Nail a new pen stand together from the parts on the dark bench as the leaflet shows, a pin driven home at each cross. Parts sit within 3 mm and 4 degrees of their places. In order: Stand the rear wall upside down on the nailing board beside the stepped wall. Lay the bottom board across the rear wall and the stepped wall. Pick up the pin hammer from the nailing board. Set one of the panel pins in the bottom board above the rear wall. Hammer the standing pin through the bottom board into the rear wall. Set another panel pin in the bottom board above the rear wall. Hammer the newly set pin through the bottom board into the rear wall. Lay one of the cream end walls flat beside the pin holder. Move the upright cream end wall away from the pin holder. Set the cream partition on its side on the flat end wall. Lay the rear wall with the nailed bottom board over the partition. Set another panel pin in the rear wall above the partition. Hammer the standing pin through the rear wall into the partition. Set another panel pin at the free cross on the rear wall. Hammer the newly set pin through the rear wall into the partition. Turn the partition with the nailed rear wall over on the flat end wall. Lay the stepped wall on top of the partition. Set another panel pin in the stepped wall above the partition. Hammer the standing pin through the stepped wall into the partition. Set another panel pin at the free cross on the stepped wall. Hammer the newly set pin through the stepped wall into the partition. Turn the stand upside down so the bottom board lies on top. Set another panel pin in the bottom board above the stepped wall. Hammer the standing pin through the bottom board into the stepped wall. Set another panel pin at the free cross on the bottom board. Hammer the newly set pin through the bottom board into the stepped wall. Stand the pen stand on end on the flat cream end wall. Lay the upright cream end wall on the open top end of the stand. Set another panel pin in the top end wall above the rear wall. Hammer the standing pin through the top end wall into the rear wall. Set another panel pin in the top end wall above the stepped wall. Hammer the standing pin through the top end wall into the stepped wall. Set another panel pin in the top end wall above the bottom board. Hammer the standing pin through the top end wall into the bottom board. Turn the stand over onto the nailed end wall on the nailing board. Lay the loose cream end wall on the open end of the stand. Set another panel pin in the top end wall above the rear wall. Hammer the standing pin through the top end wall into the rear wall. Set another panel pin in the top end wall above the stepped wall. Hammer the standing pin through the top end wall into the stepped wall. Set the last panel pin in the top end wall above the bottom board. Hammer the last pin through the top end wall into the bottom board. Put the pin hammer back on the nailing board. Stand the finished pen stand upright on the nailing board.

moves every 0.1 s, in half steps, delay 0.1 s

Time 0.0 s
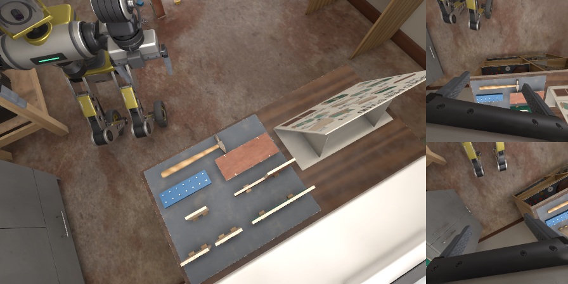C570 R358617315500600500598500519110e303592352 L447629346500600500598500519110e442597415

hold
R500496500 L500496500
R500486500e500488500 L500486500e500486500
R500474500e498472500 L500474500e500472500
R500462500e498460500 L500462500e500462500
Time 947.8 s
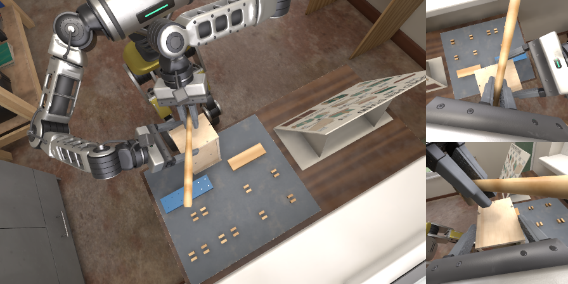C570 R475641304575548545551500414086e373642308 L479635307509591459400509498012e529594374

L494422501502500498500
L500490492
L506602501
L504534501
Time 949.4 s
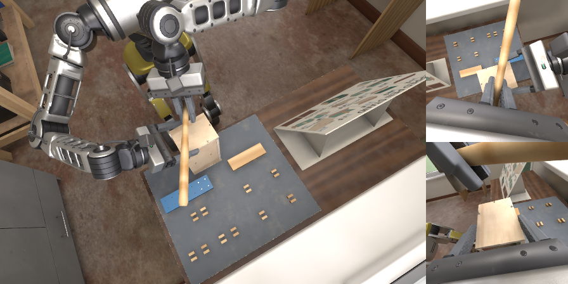C570 R475641304575547545551501414086e373642307 L478620307509591459400509498012e527589374

L512658498
L508622500
L496442501
R500502498500500500500 L499504496496500501500
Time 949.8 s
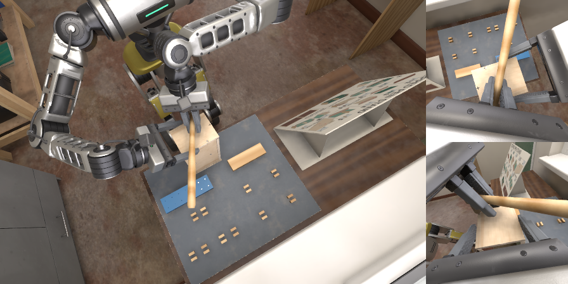C570 R475641304575548545551501414086e373641308 L479636306510590458400509498013e530597374

L500502498498500500500
hold
L500502498
hold
L500496498
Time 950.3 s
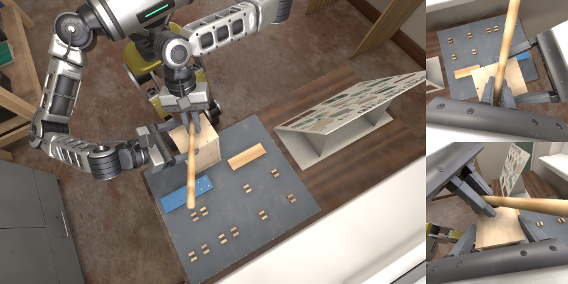C570 R475641304575547545551501414086e373642307 L479636306509590458400509498012e530597374

L498480498
L496458501
L497440505
L497436505502500500500
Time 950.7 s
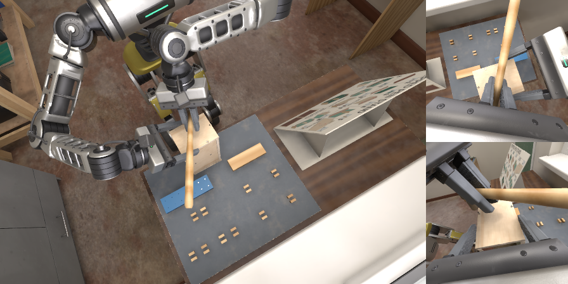C570 R475641304575548545551501414086e373642307 L479631306509590457400509498012e529595374

L496448503
L496466501
L498484500
L502534500
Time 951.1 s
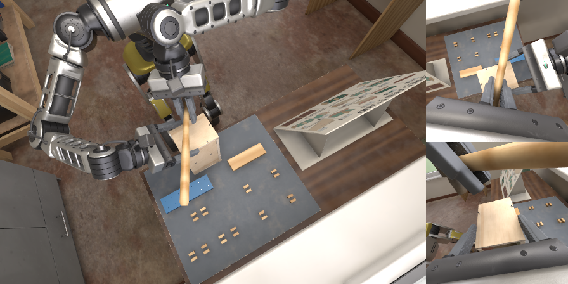C570 R475641304575548545551501414086e373642307 L478621307510590458400510498012e527590374

L509634496
L510644498
L500484502
L494400501
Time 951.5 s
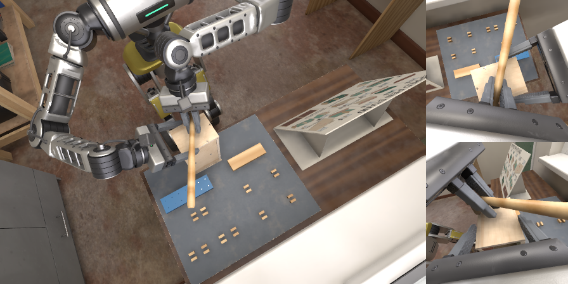C570 R475641305575548545551500414086e373641308 L479637307509591460400509498013e530598374

L495428495
L498516498
L503564493
L501562496
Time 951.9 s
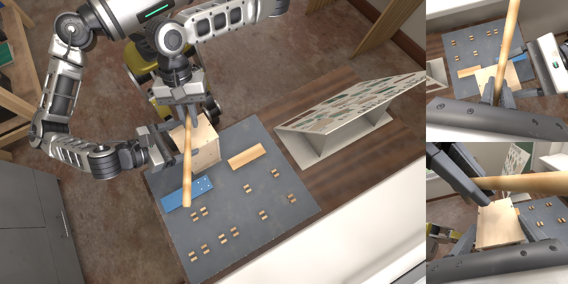C570 R475641304575547546551501414086e373642307 L479630306510590458400510498012e528593374

L500542498
L500524500
hold
hold
